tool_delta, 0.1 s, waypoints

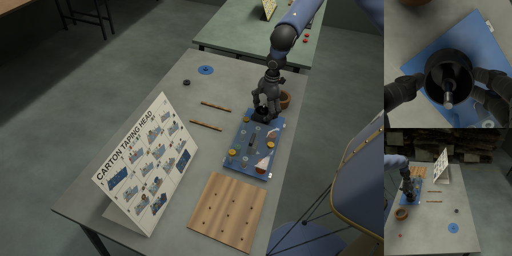R 325 831 896, 0 100 0, 45 0 -89, 65, tips 0 -44 174, 15 43 175, -15 43 175. Base. Camera 903, 0 73 69, 100 0 0

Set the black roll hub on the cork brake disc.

R500500502499500500486t500518496i500486497m500485497 B500501500
